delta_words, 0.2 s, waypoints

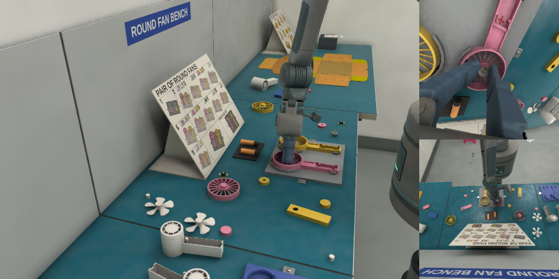R 217 562 938, -8 96 -28, -26 -29 -92, 20. Base. Camera 594, -1 46 89, 100 3 0

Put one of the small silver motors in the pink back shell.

R right 1 down 1 tipaway 0 open 15 B500500500
